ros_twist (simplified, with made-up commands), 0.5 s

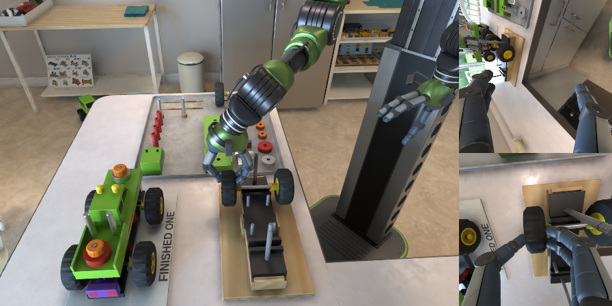R 698 -43 1035, -1 1 -100, -82 58 1, 26, tips 0 -21 145, 12 22 147, -12 22 146. L 298 142 1100, 65 -24 -72, -68 25 -69, 126, tips 0 75 145, 12 -74 147, -12 -74 147. Base. Camera 1054 405 1567, -49 -61 -63, -78 63 0

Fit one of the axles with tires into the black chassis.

right_twist: {linear: {x: 0.000, y: 0.000, z: -0.030}, angular: {x: 0.01, y: 0.02, z: 0.00}}
right_gripper: {position: 0.011}
right_thumb: {thumb_x: 0.000, thumb_y: 0.000, thumb_z: 0.000}
right_index: {index_x: 0.000, index_y: 0.000, index_z: 0.000}
right_middle: {middle_x: 0.000, middle_y: 0.000, middle_z: 0.000}
left_twist: {linear: {x: 0.000, y: 0.000, z: 0.000}, angular: {x: 0.00, y: 0.00, z: 0.00}}
left_gripper: {position: 0.126}
left_thumb: {thumb_x: 0.000, thumb_y: 0.000, thumb_z: 0.000}
left_index: {index_x: 0.000, index_y: 0.000, index_z: 0.000}
left_middle: {middle_x: 0.000, middle_y: 0.000, middle_z: 0.000}
cmd_vel: {linear: {x: 0.000, y: 0.000}, angular: {z: 0.000}}
